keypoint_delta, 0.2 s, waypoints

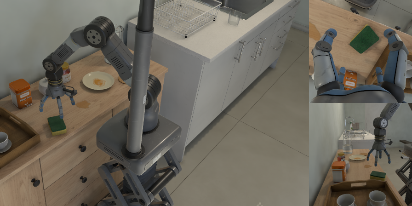R -320 1030 1206, 0 100 0, -90 0 -43, 124, tips 0 -69 123, 68 0 123, 0 68 123, -68 0 123. Camera 1151, 6 62 78, 99 -10 0

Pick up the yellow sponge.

R500505497503500500493499499t500500500i500500500m500500500r500500500
